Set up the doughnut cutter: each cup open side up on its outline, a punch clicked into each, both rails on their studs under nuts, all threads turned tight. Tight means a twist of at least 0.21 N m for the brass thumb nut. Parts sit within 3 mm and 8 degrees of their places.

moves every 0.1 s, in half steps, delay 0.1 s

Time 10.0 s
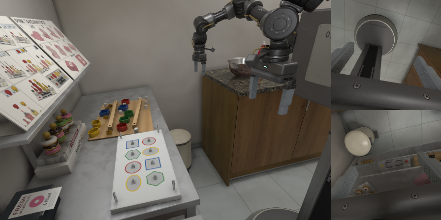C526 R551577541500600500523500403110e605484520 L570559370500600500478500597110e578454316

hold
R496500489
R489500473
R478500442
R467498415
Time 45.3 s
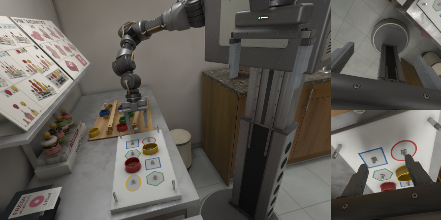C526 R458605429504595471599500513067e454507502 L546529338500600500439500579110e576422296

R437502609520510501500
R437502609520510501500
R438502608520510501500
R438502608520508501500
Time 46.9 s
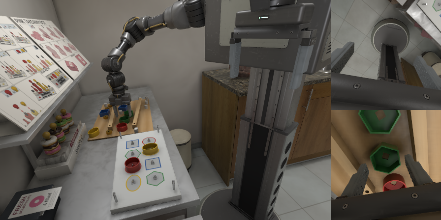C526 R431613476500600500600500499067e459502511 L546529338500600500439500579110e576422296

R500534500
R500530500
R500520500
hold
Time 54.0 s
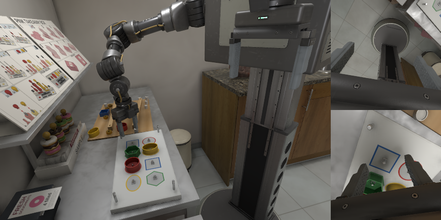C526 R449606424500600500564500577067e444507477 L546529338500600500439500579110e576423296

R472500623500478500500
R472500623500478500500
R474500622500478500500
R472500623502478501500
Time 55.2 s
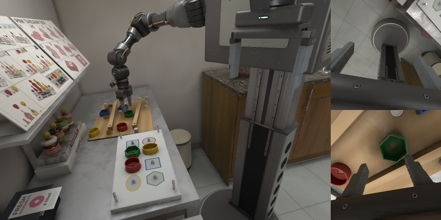C526 R434609491500600500528500596067e467497521 L546529338500600500439500579110e576423296

R498520506502498501500
R500508500
hold
hold
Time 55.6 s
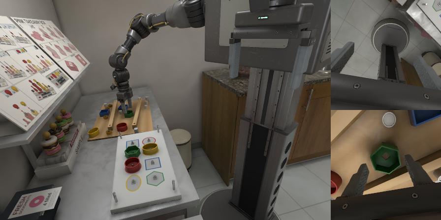C526 R433613495500600500525500597067e467498521 L546529338500600500439500579110e576422296

hold
R500514500
R501526498
R501534498
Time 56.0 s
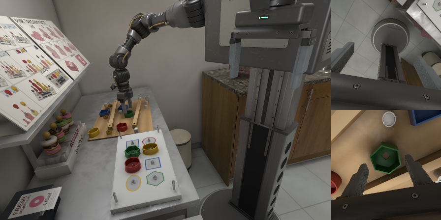C526 R433614495500600500525500597067e467499520 L546529338500600500439500579110e576422296

R500530500e486510483
R500520500
hold
hold
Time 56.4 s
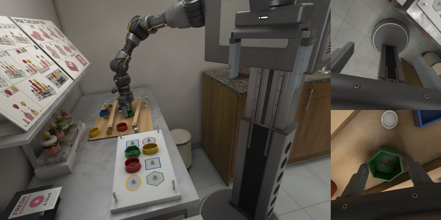C526 R433619495500600500526500597067e464501517 L546529338500600500439500579110e576422296

R502500501500500500484
hold
R500500500
hold
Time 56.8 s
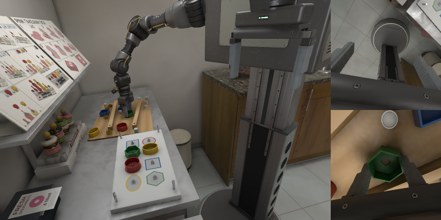C526 R433620495500600500526500597054e464501517 L546529338500600500439500579110e576422296

R501496498
R501486498500500500496
R500472500
R500454500
R501440498
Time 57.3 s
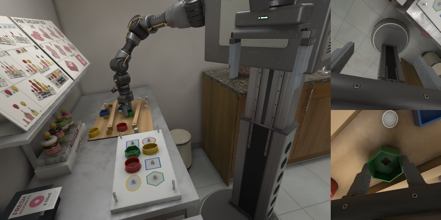C526 R433617494500600500525500597054e465500518 L546529338500600500439500579110e576422296

R504436485
R510442472
R521458444
R530474418500502500500
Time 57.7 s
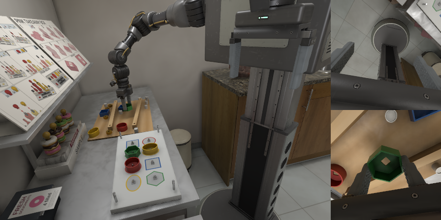C526 R434606492500600500526500597054e469496523 L546529338500600500439500579110e576422296

R538488396
R540496387
R542500384500502497500
R542500384e445516428
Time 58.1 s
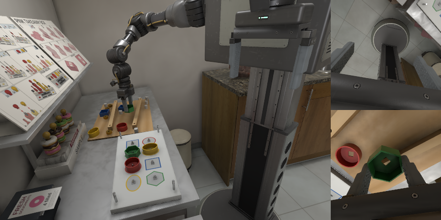C526 R441603475499600500526500596054e464497518 L546529338500600500439500579110e576422296

R541500386500504500500
R540500384
R542500384500502500500
R542500384498502499500
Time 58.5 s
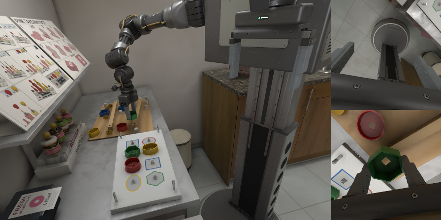C526 R448603453499600500528500596054e454500504 L546529338500600500439500579110e576422296

R542500384
R542500384e460518383
R542500384500502500500e465514374
R542498384
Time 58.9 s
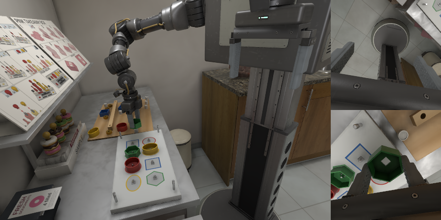C526 R456603431500600500529500596054e446505483 L546529338500600500439500579110e576422296

R542500384500502500500
R542498384500502500500
R543500387
R541498386500502500500e507500367
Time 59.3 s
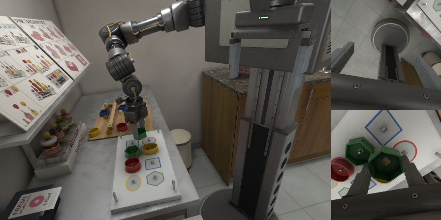C526 R465603408500600500531500595054e442508458 L546529338500600500439500579110e576422296

R541500386500502500500e514490365
R541500386e522488372
R542500384500502500500
R541504389
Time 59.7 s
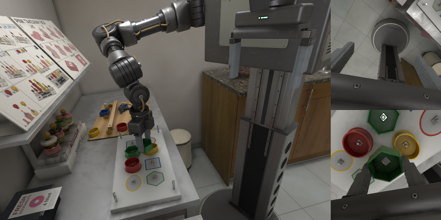C526 R472603387500600500532500595054e444508433 L546529338500600500439500579110e576422296

R537514400497504500500
R530524421
R518530450
R509528474500500500500
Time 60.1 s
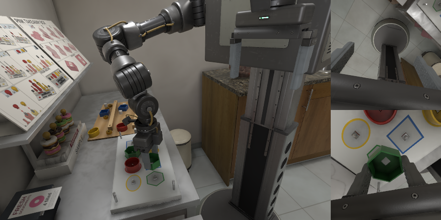C526 R480605367500600500534500594054e452511415 L546529338500600500439500579110e576422296

R504520493
hold
hold
hold
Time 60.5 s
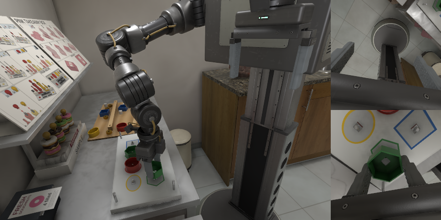C526 R481609364500600500534500594054e455514411 L546529338500600500439500579110e576422296

R499510502
R499522502
R499532502
R500532500
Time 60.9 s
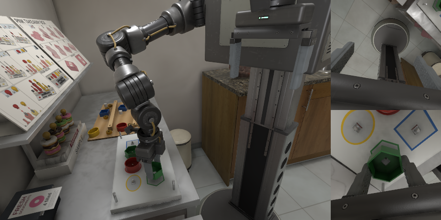C526 R481611364500600500534500594054e455515411 L546529338500600500439500579110e576422296

R500526500
R502518501
hold
R501502498
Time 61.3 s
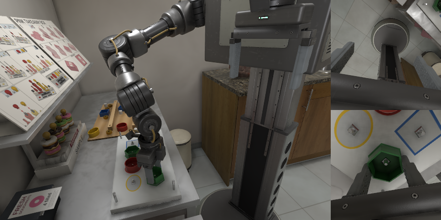C526 R481616364500600500534500594054e456518411 L546529338500600500439500579110e576422296

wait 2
R500500500
R500500500500500500510
R500500500500500500506
hold
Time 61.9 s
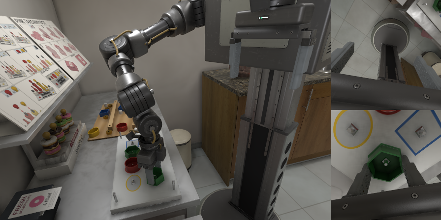C526 R481617364500600500534500594054e456519411 L546529338500600500439500579110e576422296

hold
R500494500
R500484500
R500468500
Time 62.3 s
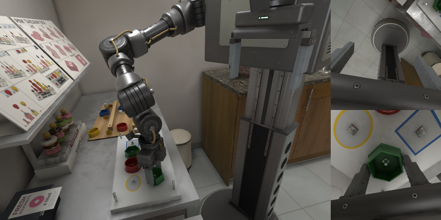C526 R481616364500600500534500594060e456519411 L546529338500600500439500579110e576422296

R500454500e488464498
R494452513
R483460533500498500500
R467476561500498500509
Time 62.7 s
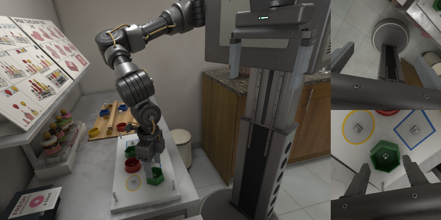C526 R480608365500600500534500594060e454513411 L546529338500600500439500579110e576423296

R453488584500496500500
R446496601500496500500
R445500606500494500500
R444500604e470484611
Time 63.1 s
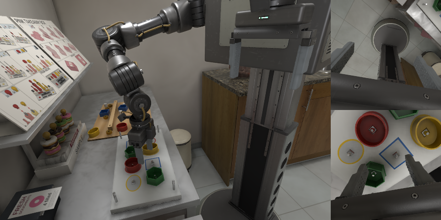C526 R472606381500600500532500595069e447510426 L546529338500600500439500579110e576423296

R445500603501496498500e477482608
R445500603501496498500e483480611
R447500604500494500500
R441500607500494500500
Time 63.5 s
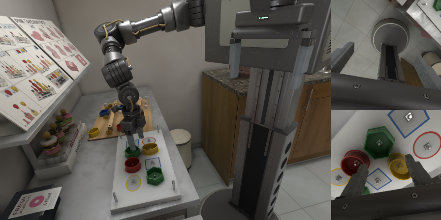C526 R461606401500600500528500596069e442507447 L546529338500600500439500579110e576423296

R442500606500494500500
R442500606
R445500606500496500500
R444500604502496501500
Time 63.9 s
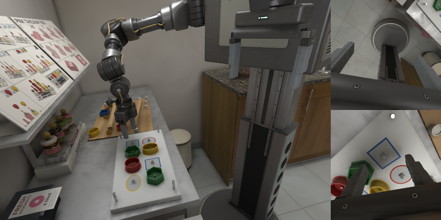C526 R450606421500600500525500597069e442504469 L546529338500600500439500579110e576423296

R445500603502496501500e522478592
R445500603500496500500e526480584
R444502604500494500500e528484578
R449512595e525490563
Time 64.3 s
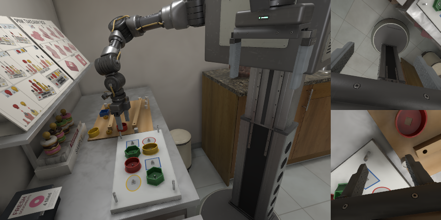C526 R439606441500600500522500597069e446501488 L546529338500600500439500579110e576422296

R457524582500496500500
R470532558
R483534533
R494526510
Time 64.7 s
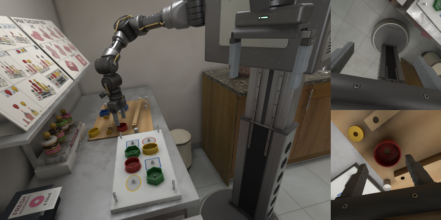C526 R431611455501600500520500598069e451500497 L546529338500600500439500579110e576422296

hold
hold
hold
hold
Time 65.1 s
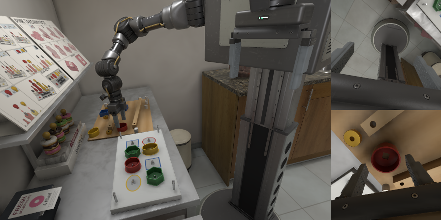C526 R431613456500600500520500598069e451502497 L546529338500600500439500579110e576422296

R500514500
R498526499
R500534500
R498530499
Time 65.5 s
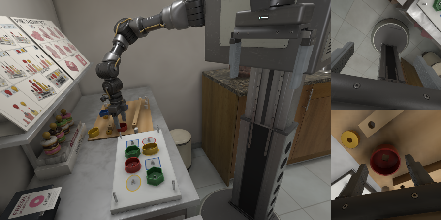C526 R431616456500600500520500598069e450503496 L546529338500600500439500579110e576422296

R502520501
hold
hold
R501500498500498500484
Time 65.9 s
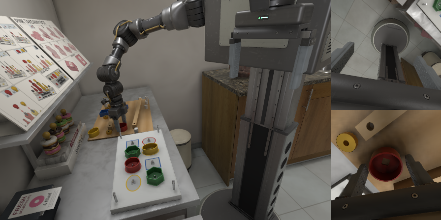C526 R431620456500600500520500598069e450505494 L546529338500600500439500579110e576422296

R500500500
hold
hold
R500496500
R500482500
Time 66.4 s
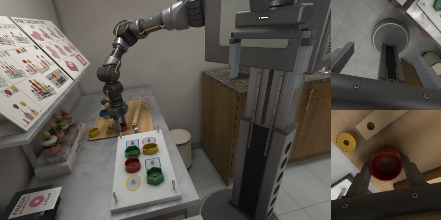C526 R431620456500600500519500598056e450505494 L546529338500600500439500579110e576422296

R500464500
R501440498
R503424497502502501500
R514430486502508501500
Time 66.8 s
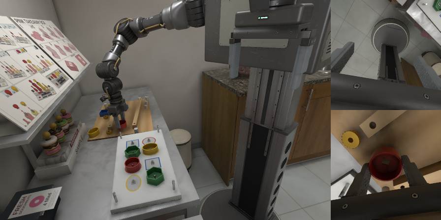C526 R431614456500600500519500598056e451502497 L546529338500600500439500579110e576422296

R530448473500516500500
R553474453500524500500
R567490439500532500500e485502469
R579498428501538498500e477510452
